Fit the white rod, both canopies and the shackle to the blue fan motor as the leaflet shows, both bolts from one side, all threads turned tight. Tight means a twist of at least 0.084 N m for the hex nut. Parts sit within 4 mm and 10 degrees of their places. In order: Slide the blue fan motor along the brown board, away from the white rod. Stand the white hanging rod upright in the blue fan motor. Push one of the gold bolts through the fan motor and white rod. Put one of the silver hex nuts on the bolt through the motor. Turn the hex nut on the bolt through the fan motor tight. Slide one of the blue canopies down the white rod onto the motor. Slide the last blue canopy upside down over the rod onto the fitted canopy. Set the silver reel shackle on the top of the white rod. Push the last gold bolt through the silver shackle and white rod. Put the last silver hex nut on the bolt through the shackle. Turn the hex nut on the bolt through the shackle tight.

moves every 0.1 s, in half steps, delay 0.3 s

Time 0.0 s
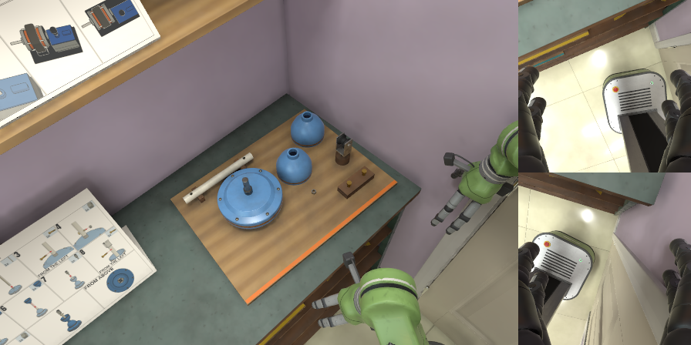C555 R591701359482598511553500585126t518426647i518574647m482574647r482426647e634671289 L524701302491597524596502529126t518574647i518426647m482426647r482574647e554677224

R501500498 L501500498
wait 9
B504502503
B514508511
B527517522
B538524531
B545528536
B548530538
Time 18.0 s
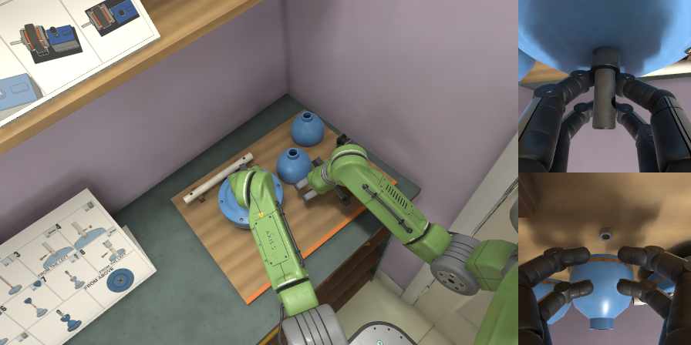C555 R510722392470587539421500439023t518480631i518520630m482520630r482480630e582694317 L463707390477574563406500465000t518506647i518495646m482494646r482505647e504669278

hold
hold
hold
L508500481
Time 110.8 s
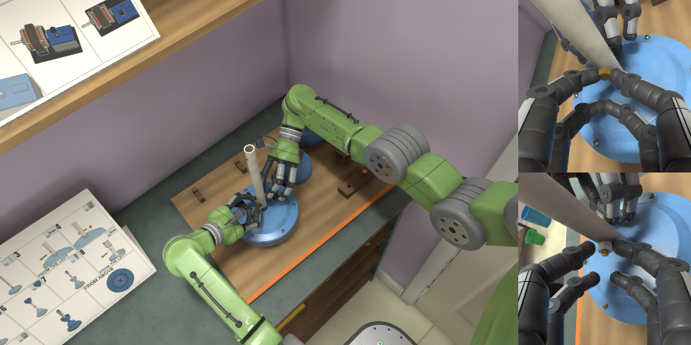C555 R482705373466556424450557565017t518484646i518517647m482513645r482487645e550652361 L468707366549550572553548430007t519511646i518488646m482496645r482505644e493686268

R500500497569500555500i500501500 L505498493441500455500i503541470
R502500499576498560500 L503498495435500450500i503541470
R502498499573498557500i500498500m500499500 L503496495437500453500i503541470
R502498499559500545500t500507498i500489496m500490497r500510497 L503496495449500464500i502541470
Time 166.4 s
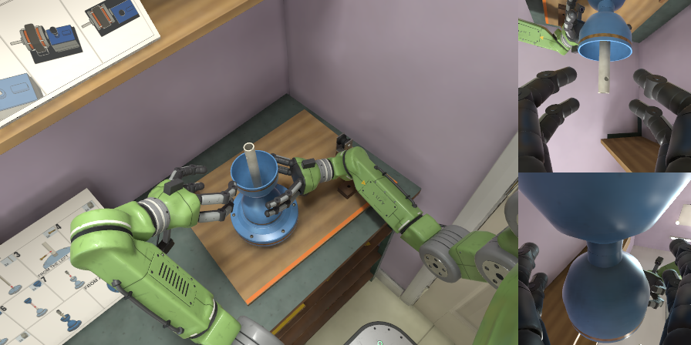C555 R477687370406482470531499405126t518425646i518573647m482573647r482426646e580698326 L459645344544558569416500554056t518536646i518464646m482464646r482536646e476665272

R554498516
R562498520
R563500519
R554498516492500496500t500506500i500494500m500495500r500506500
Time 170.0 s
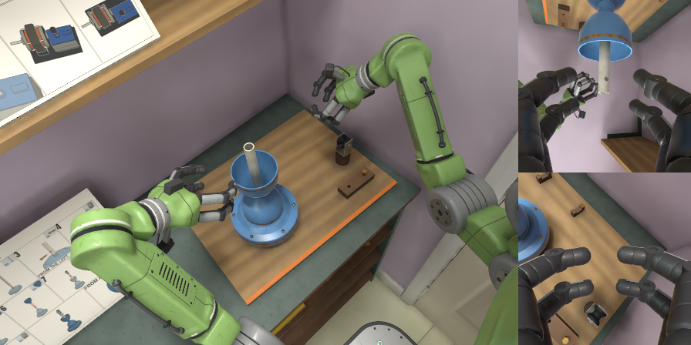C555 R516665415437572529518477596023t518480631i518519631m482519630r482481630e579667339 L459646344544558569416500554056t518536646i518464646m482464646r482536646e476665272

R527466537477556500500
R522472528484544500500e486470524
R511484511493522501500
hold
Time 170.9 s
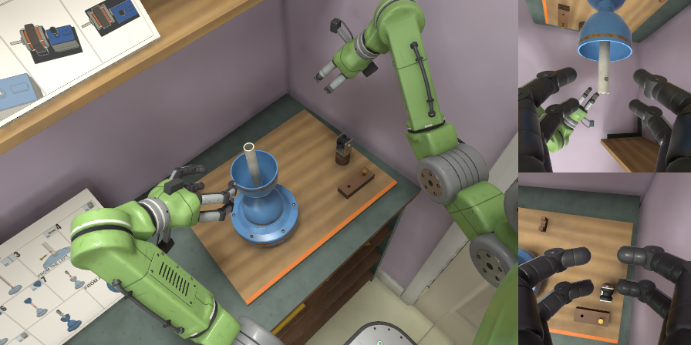C555 R524656427457582538567501574023t518481631i518519631m482519630r482481630e574655349 L459646344544558569416500554056t518536646i518464646m482464646r482536646e476665272

R500498497
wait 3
R502496499 L502494499
R502484499e497484502 L502482499e497486502
R502466496e497468502 L500466497e497470502
R502452496e497456502 L502452496e497458502
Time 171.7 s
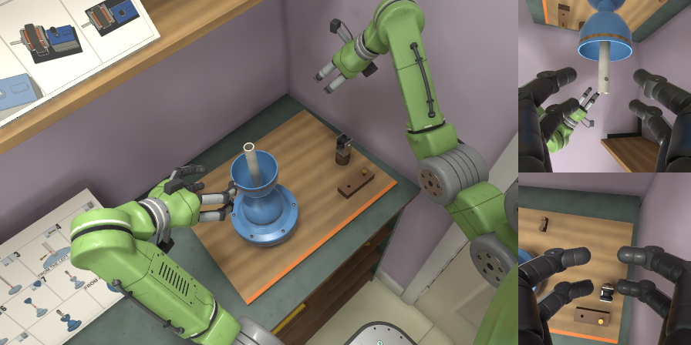C555 R523656427457582538567500574023t518480631i518519631m482519630r482481630e574655349 L459645344544558569416500554056t518536646i518464646m482464646r482536646e476665272

R502450496e497454502 L502450496e497454502
R502452499e497454502 L502452496e498456501
R502456499e497456502 L502456499e498458501
R502458499e498458501 L502458499e498458501
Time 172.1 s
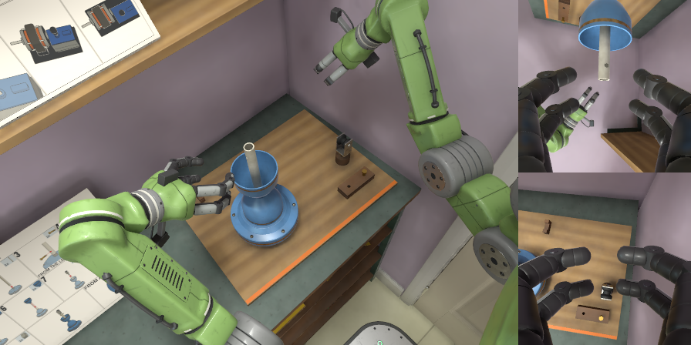C555 R523648427457582539567500574023t518481631i518519631m482519630r482481630e574649349 L459637344544558569416500554056t518536646i518464646m482464646r482536646e475659272

R502462499e498462501 L502462499e500462500
R502474499e499470498 L500472497e502472499
hold
R502498496
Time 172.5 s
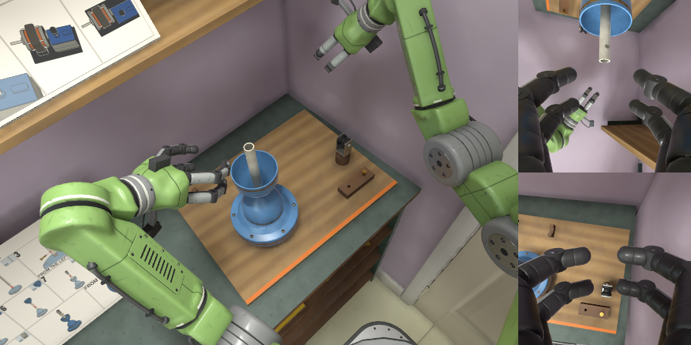C555 R523639427457582538567500574023t518481631i518519631m482519630r482481630e574639349 L459628344544558569416500554056t518536646i518464646m482464646r482536646e475649272

hold
L502498499
hold
L507500499t500499500i500502500m500502500r500498500
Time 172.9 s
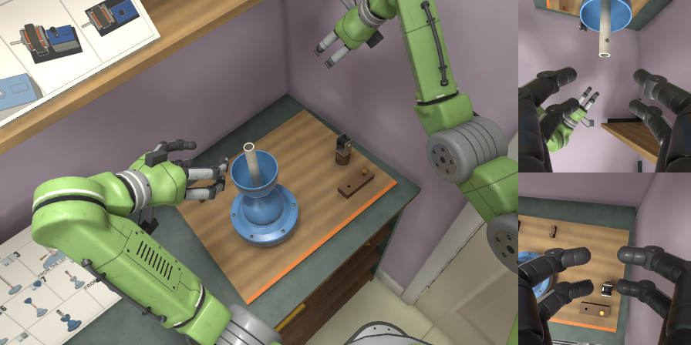C555 R523637427457582538567500574023t518481631i518519631m482519630r482481630e574635349 L459626344544558569416500554056t518536646i518464646m482464646r482536646e476646272

L517508502t500495499i500508499m500507499r500493499
L532520508t500499500i500502500m500501500r500498500e524514499
L555538518497502502500i500499501m500499501r500501501
L575552527495502504500t500502501i500496501r500503501
L590560533495504504500i500498500
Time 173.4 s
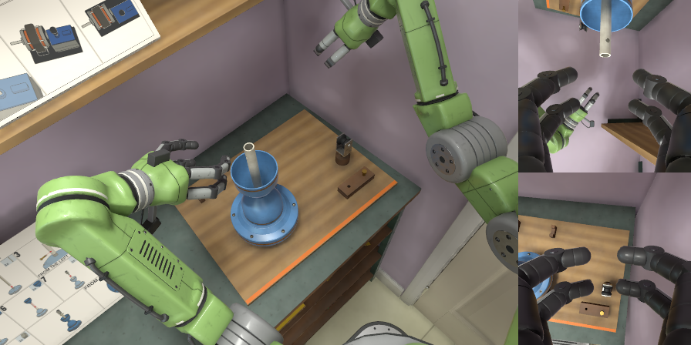C555 R523637427457582538567500574023t518481631i518519631m482519630r482481630e574635349 L461627345544558569416500554052t518534646i518466646m482466646r482534646e477647272

L594562535495504504500
L595564537495504504500
L595562540495504504500
L593560541494506505500
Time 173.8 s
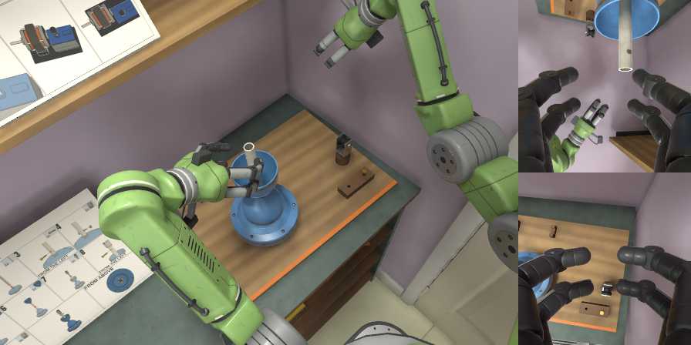C555 R523637427457582538567500574023t518481631i518519631m482519630r482481630e574635348 L475637351544561566417500555054t518535647i518465647m482465647r482534647e487655273

L589562545494506505500
L585562553494506505500
L578562561494506505500
L567564569494506505500
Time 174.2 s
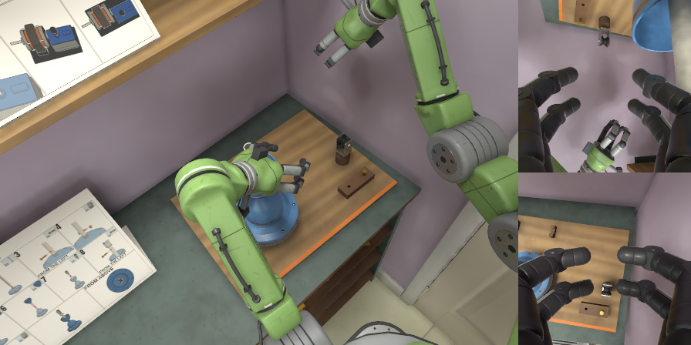C555 R523637427457582538567500574023t518481631i518519631m482519630r482481630e574635348 L494650359543564563418499557054t518535647i518465647m482465647r482535647e498664273

L558568577495504504500
L549570578495504504500
L543570581497504502500
L539572581497504502500
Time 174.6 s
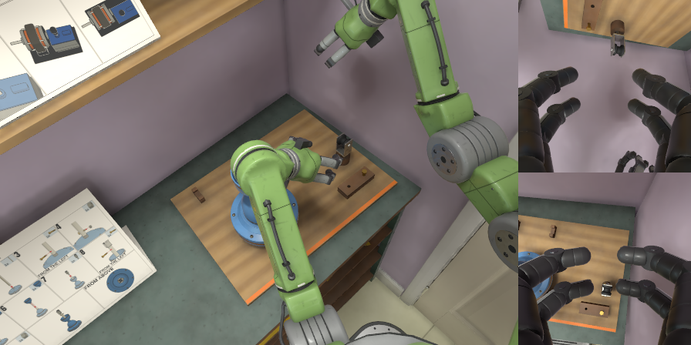C555 R524637427457582539567500574023t518481631i518519631m482519630r482481630e574635348 L513666373544570556422500562054t518535647i518465647m482465647r482535647e505668278

L534574582
L534574582500502503500
L531570578
L526562569498500501500
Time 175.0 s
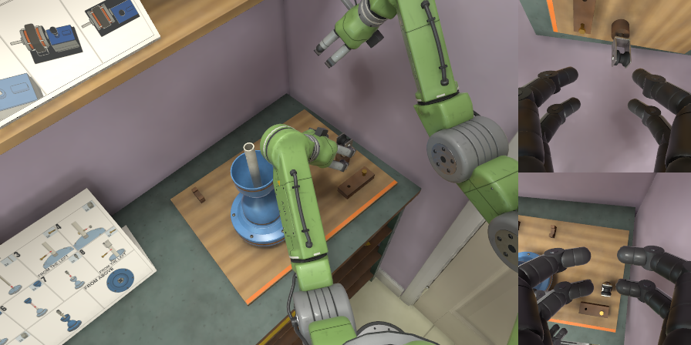C555 R524637427457582539567500574023t518481631i518519631m482519630r482481630e574635348 L524682391544574551424500565054t518535647i518465647m482465647r482535647e508666289

L521550555
L511532537
L505518519
hold
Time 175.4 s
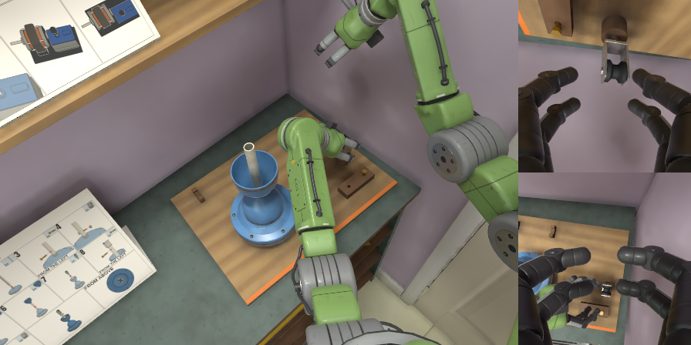C555 R524637427457582539567500574023t518481631i518519631m482519630r482481630e574635348 L531699408545575549426501567054t518535647i518465647m482465647r482535647e510660301

L499498498501500502500
hold
hold
hold
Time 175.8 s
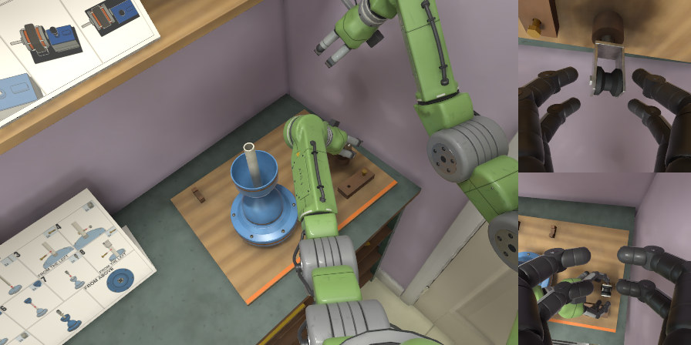C555 R524637427457582538567500574023t518481631i518519631m482519630r482481630e574635348 L533704414544575549425501567054t518535647i518465647m482465647r482535647e511657306

hold
L498496497
L496496498
hold
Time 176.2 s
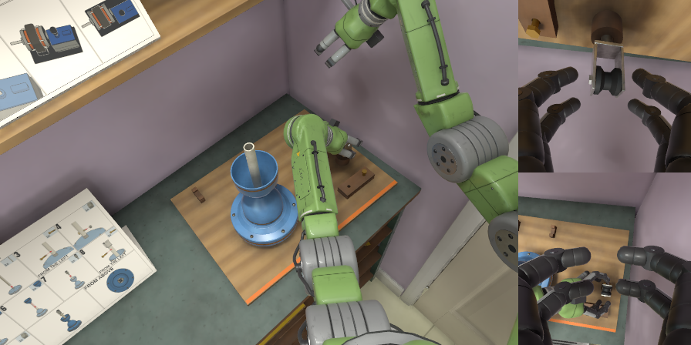C555 R524637427457582538567500574023t518480631i518519631m482519630r482481630e574635348 L533704414544575549426500567054t518535647i518465647m482465647r482535647e511657306

hold
L507512502502498499500
L515526509502496499500
L517528512500496500500
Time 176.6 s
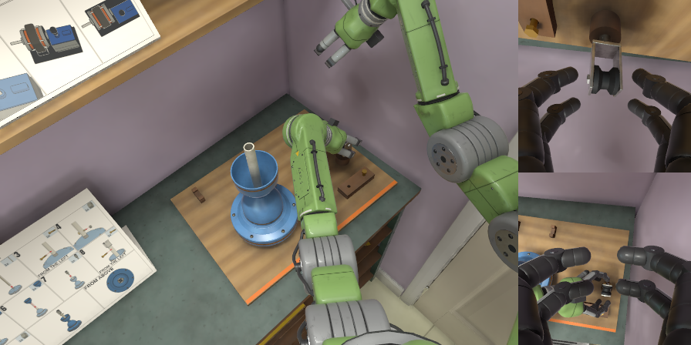C555 R524637427457582538567500574023t518481631i518519631m482519630r482481630e574635348 L532704414544575549426500567054t518535647i518465647m482465647r482535647e511656306

L516522513
L514522512
L510518510
L505510503
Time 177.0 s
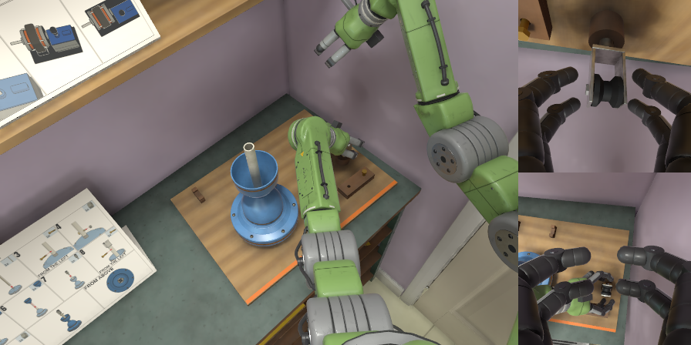C555 R524637427457582538567500574023t518481631i518519631m482519630r482481630e574635348 L535708417543575550424500565054t518535647i518465647m482465647r482535647e512655308

hold
hold
L500496497t500497500i500503500m500503500r500497500
Lt500495500i500505500m500505500r500495500
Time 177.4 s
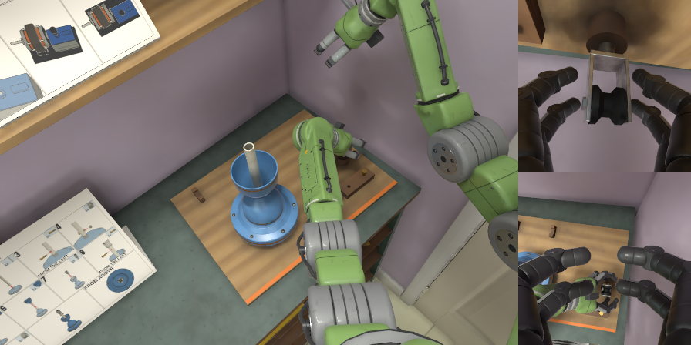C555 R524637427457582538567500574023t518481631i518519631m482519630r482481630e574635348 L537713419543575550424500565054t518535647i518465647m482465647r482535647e513652312

Lt500495500i500505500m500505500r500495500
Lt500495500i500505500m500505500r500495500
Lt500495500i500505500m500505500r500495500
Lt500495500i500505500m500506500r500495500
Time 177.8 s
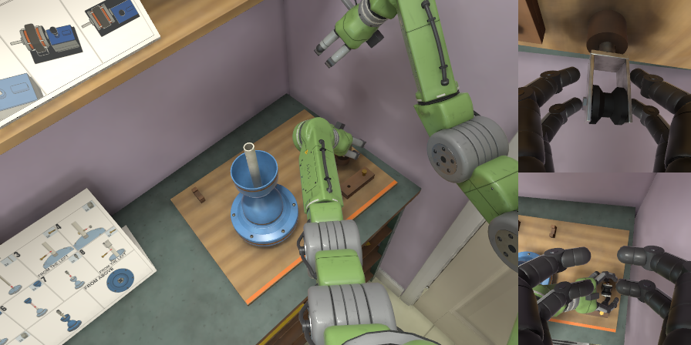C555 R524637427457582538567500574023t518481631i518519631m482519630r482481630e574635348 L537713419543575550424500565048t518531647i518468647m482468647r482532647e513652312

Lt500495500i500505500m500506500r500495500
Lt500495500i500505500m500506500r500495500
Lt500499500i500501500m500506500r500495500
Lm500506500r500495500
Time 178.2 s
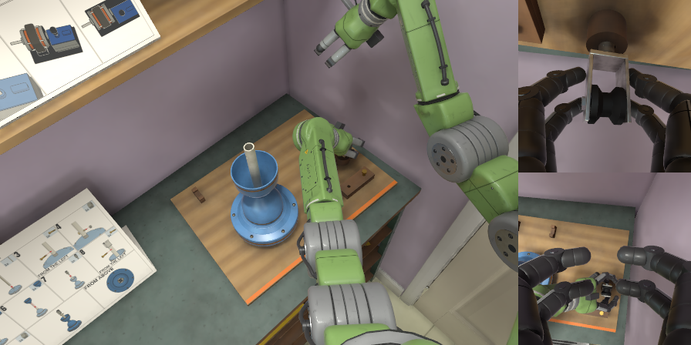C555 R524637427457582538567500574023t518481631i518519631m482519630r482481630e574635348 L537712420543575550424500565036t518526647i518474647m482474647r482526647e513652312

Lm500506500r500495500
Lm500506500r500495500
Lm500506500r500495500
Lm500506500r500495500
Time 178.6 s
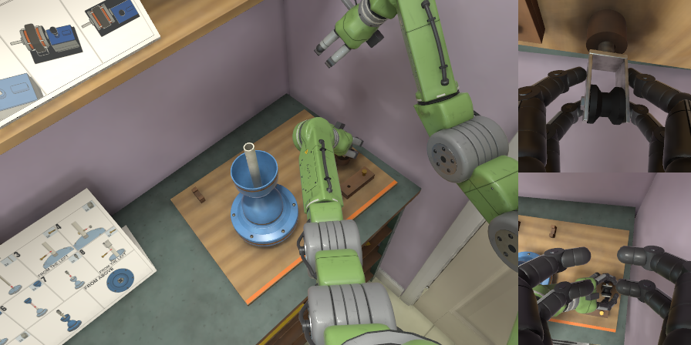C555 R524637427457582538567500574023t518481631i518519631m482519630r482481630e574635348 L537712420543575550424500565035t518525647i518474647m482481647r482520647e513652312

Lm500506500r500494500
Lm500506500r500494500
Lm500506500r500494500
Lm500505500r500494500
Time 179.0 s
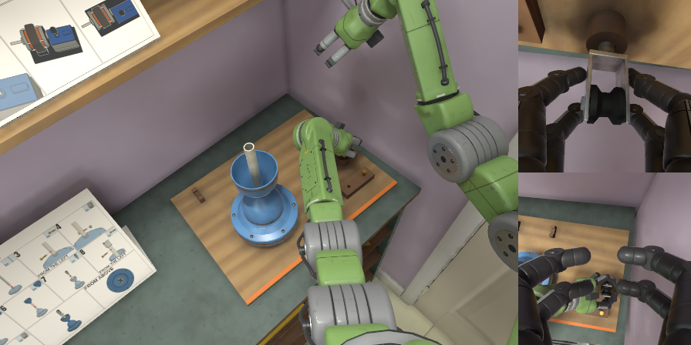C555 R524637427457582538567500574023t518481631i518519631m482519630r482481630e574635348 L537712420543575550424500565035t518525647i518474647m482488647r482514647e513652312

Lr500494500
Lt500487496i500517495m500516492r500485493
Lt500475490i500533486m500531480r500470481
Lt500467484i500543476m500540468r500461469
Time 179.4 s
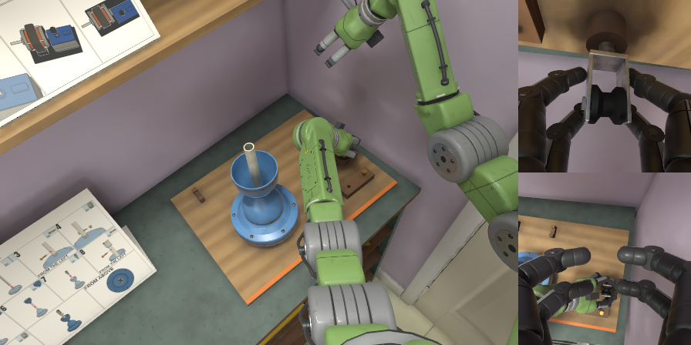C555 R524637427457582538567500574023t518481631i518519631m482519630r482481630e574635348 L537712420543575550424500565035t518525647i518474647m482493648r482508647e513652312

Lt500474489i500535483m500533477r500469478
Lt500477491i500531486m500529481r500473482
hold
hold
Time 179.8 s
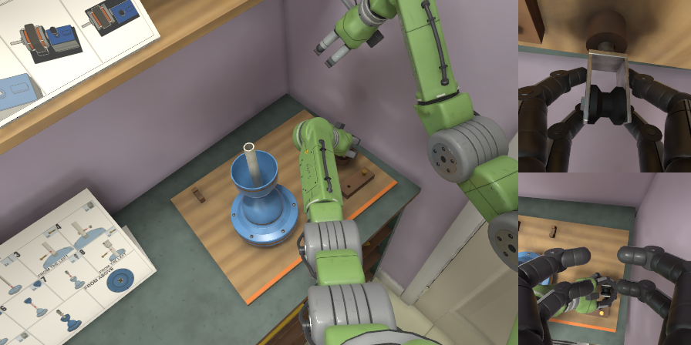C555 R524637427457582538567500574023t518480631i518519631m482519630r482481630e574635348 L537713420543575550424500565030t518523646i518477646m482496646r482505646e513652312

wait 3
L502496496
hold
Lt500476490i500533485m500530480r500471481
Lt500473488i500537482m500534476r500468477
Lt500470486i500540478m500537472r500465473
L499496496t500469484i500542476m500538470r500463471
L499492496t500469485i500542477
L499470496
L501448494
L495436491
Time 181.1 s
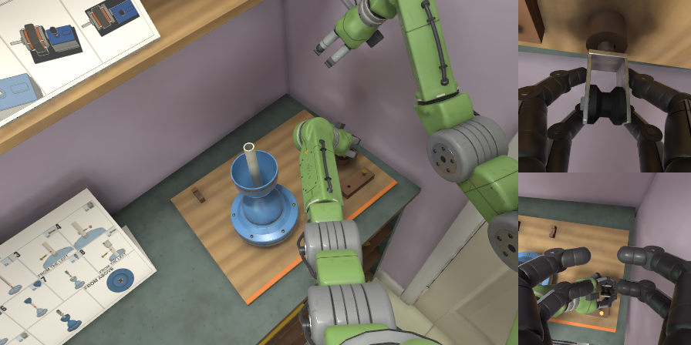C555 R524637427457582538567500574023t518481631i518519631m482519630r482481630e574635348 L537712420543575550424500565030t519522646i518477646m482496646r482505645e513652311

L489430486
L471420477
L458412467500502500500
L449408461498504501500
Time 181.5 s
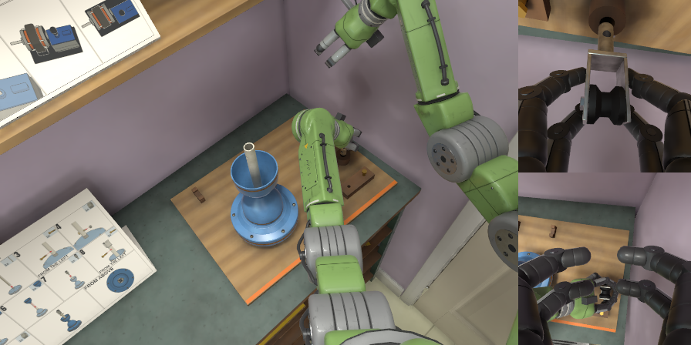C555 R524637427457582538567501574023t518480631i518519631m482519630r482481630e574635348 L537702419543575550424500565030t519522646i518477646m482496646r482505645e513653310

L446406461
L445406462
L446406464499504498500e471480508
L444406465e467474513
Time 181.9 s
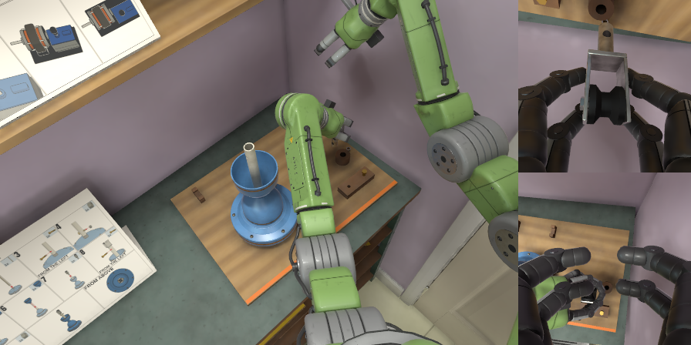C555 R524637427457582538567501574023t518481631i518519631m482519630r482481630e574635348 L527683412543575550425499566030t519522646i518477646m482496646r482505645e509655306

L442406465e466470512
L439408461498504501500
L439410459
L437412456
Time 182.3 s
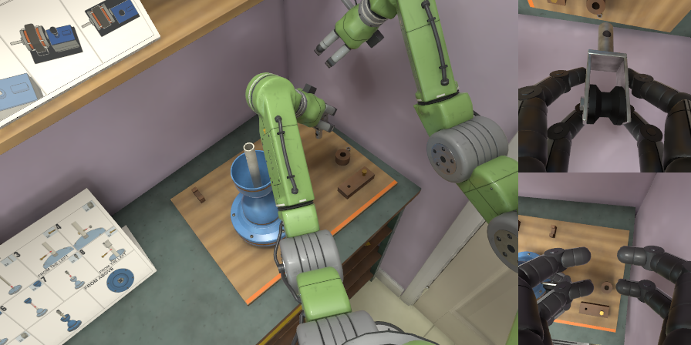C555 R524637427457582538567501574023t518481631i518519631m482519630r482481630e574635348 L515663405544575549425500566030t519522646i518477646m482496646r482505645e503652306

L436414451500504500500
L435420447
L433426444499504498500
L432432436
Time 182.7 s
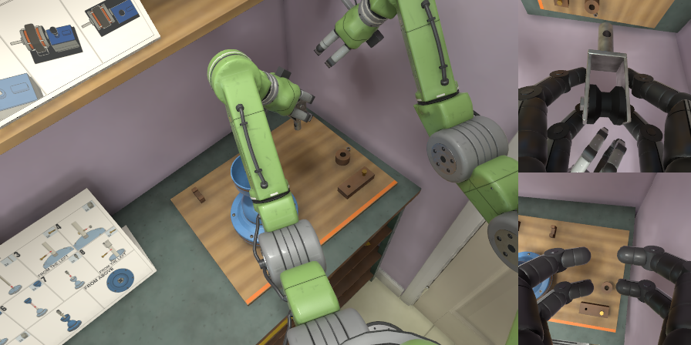C555 R524637427457582538567501574023t518481631i518519631m482519630r482481630e574635348 L502644396544575549426499568030t519522646i518477646m482496646r482505645e496644307

L431438432
L436452428500504500500
L443466431
L462494451
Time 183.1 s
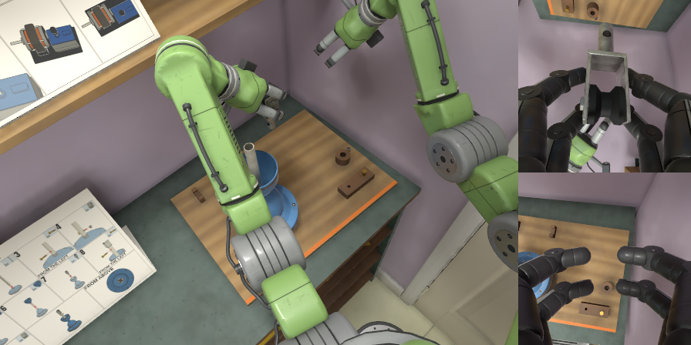C555 R524637427457582538567501574023t518481631i518519631m482519630r482481630e574635348 L488629384545575548428499569030t519522646i518477646m482496646r482505645e487634303

L483518475
L495520491i501543476m501538471
hold
hold
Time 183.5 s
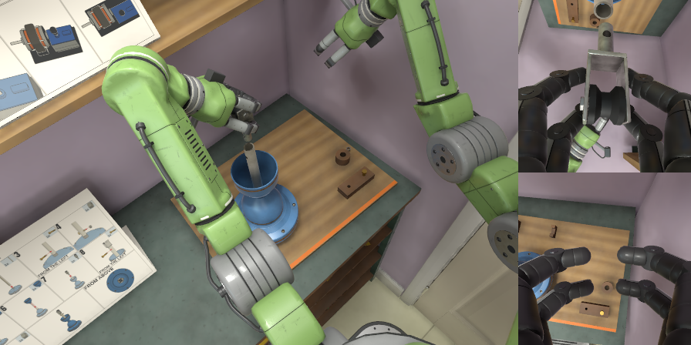C555 R523637427457582538567500574023t518480631i518519631m482519630r482481630e574635348 L477625372546575548429499570030t519522646i518477646m482496646r482505645e482628295

L502498496
hold
L503498495498506501500
L505500496495510504500
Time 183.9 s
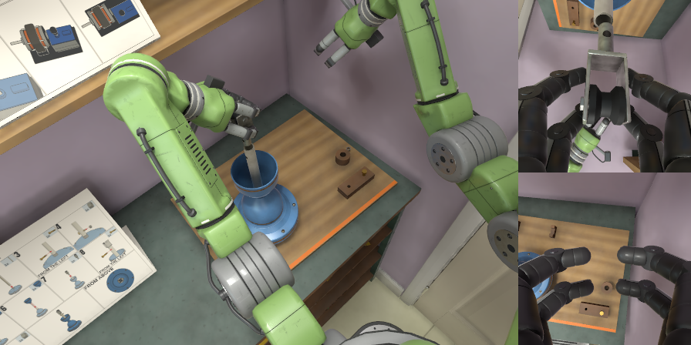C555 R523637427457582538567500574023t518481631i518519631m482519630r482481630e574635348 L477627372546575547429499570030t519522646i518477646m482496646r482505645e482630294

L505502496495512504500
L505502496497512502500
hold
L502498496498502501500
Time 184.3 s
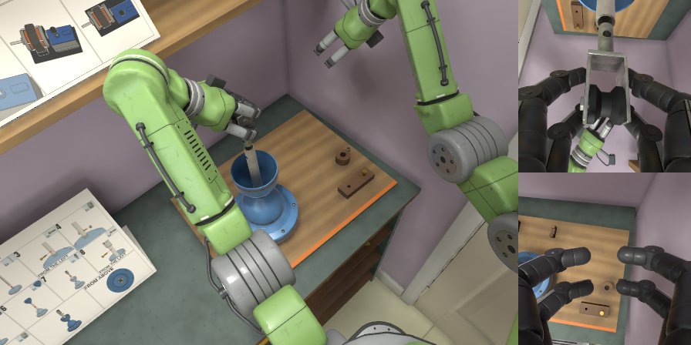C555 R523637427457582538567500574023t518481631i518519631m482519630r482481630e574635348 L478627372547577543432500574030t519522646i518477646m482496646r482505645e483627294

hold
hold
L500500497501498502500
L500506497e502506499
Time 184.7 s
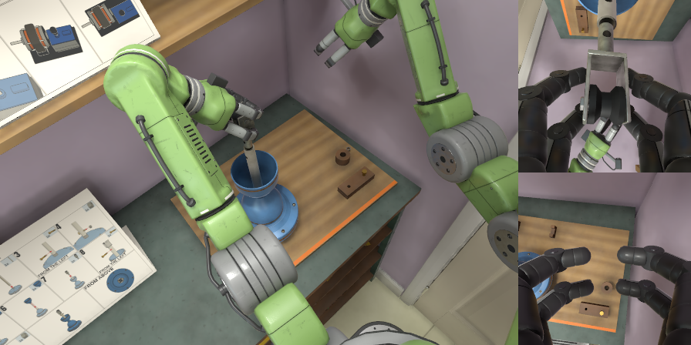C555 R523637427457582538567500574023t518481631i518519631m482519630r482481630e574635348 L478628372548578540436501577030t519522646i518477646m482496646r482505645e483623294

L500510497e500504497
L502510496e500506497
L502510496e500506500
L499508496e500502500
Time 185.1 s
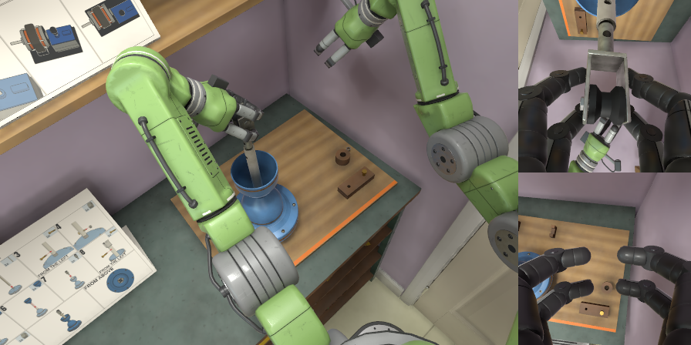C555 R523637427457582538567500574023t518481631i518519631m482519630r482481630e574635348 L478629372548578541435500576030t519522646i518477646m482496646r482505645e484624293

Le500500500
hold
hold
hold
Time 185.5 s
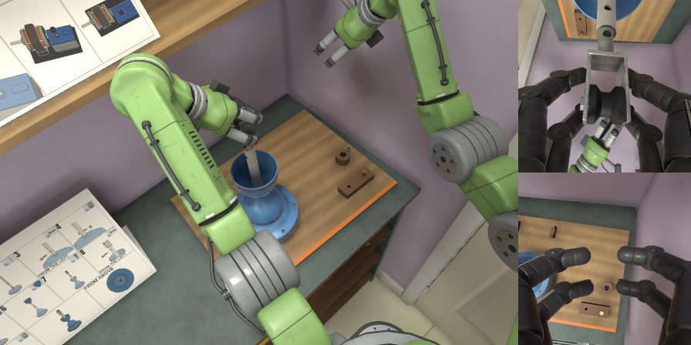C555 R523637427457582538567500574023t518481631i518519631m482519630r482481630e574635348 L478631372548578541435500576030t519522646i518477646m482496646r482505645e484625292

hold
Li501543476m501538472
L502500496i501543476m501538472
Li501543476m501538472
Li501543476m501538472
Li501543475m501538471
Li501543475m501538471
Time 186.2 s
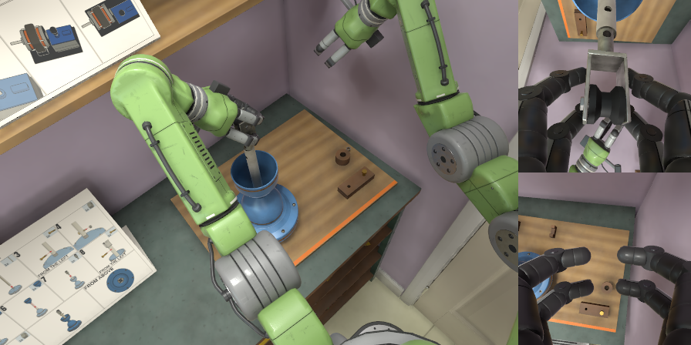C555 R523637427457582538567500574023t518481631i518519631m482519630r482481630e574635348 L478631371548578541435500576030t519522646i518477646m482496646r482505645e484625292

L500506497i501543476m501538472
L500520497i501543476m501538472e503510498
L500530497i501543476m501538472
L500532497i501543476m501538472
L500528497i501543476m501538472
L502518496i501543476m501538472
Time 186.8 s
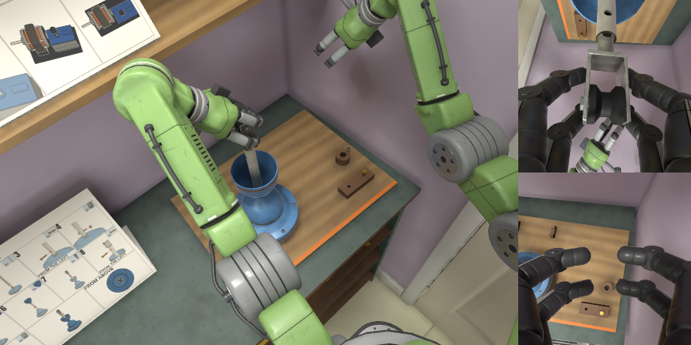C555 R523637427457582538567500574023t518481631i518519631m482519630r482481630e574635348 L478634372548578541435500576030t519522646i518477646m482496646r482505645e485626292

L502510496t500484494i501524491m501521488r500479488
Lt500501500i500501500m500501500r500499500
Li500499500m500499500r500501500
L500502497t500501500i500499500m500499500r500501500
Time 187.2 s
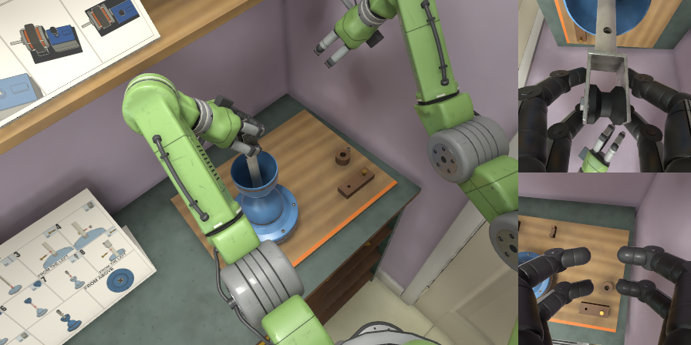C555 R523637427457582538567500574023t518480631i518519631m482519630r482481630e574635348 L478640372548578541435500576030t519522646i518477646m482496646r482505645e485631291

Lt500501500i500499500m500499499r500501499
Lt500502500i500498500m500498499r500502499
Lt500509500i500491500m500488500r500512500
Lt500514500i500486500m500477500r500524501
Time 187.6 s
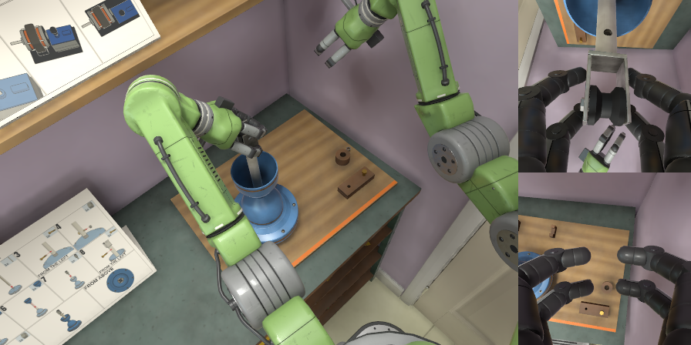C555 R524637427457582538567500574023t518481631i518519631m482519630r482481630e574635348 L478640371548578541435500576035t519525646i518474646m482493647r482507646e485631291

Lt500510500i500489500m500476500r500523501
Lt500504500i500495500m500483500
Lt500498500i500501500r500507500
Lt500497500i500504500
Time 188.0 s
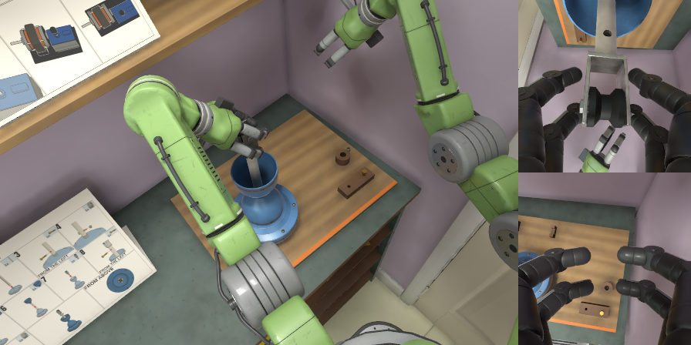C555 R523637427457582538567500574023t518481631i518519631m482519630r482481630e574635348 L478641372548578541435500576051t519533646i518467647m482483646r482518646e485631291

Lt500497500
hold
hold
hold
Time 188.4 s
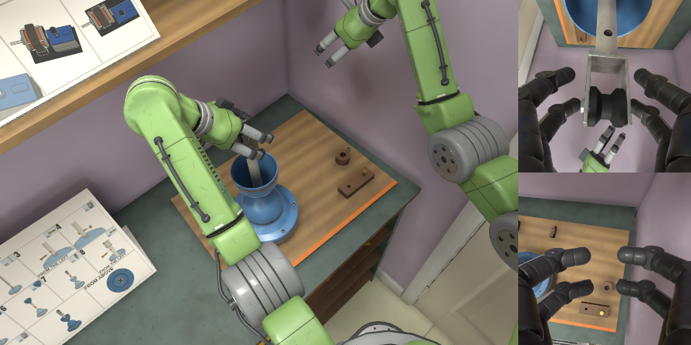C555 R523637427457582538567500574023t518481631i518519631m482519630r482481630e574635348 L478640372548578541435500576057t519536646i518463647m482467646r482533647e485631291

L494488492
L486476486
L478460479
L480448478t500497500i500503500m500503500r500497500
L500438500500496500500t500492500i500508500m500508500r500492500
